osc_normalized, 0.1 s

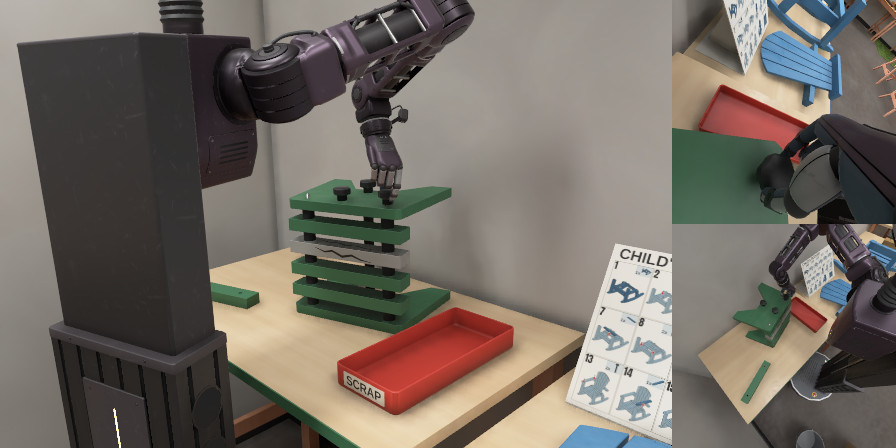R 417 -170 1046, 16 20 -97, -63 -74 -25, 19, tips 13 18 104, 13 62 106, 6 38 53, -9 36 47, -18 35 42. Base. Camera -636 -665 1290, 83 49 -26, 50 -87 -4

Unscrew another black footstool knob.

[0.000, 0.000, 0.000, -0.002, -0.003, -0.024, 0.88, 0.006, -0.038, 0.006, 0.000, 0.044, 0.006, 0.000, 0.000, 0.000, 0.000, 0.000, 0.000, 0.000, 0.000, 0.000, 0.000, 0.000, 0.000]
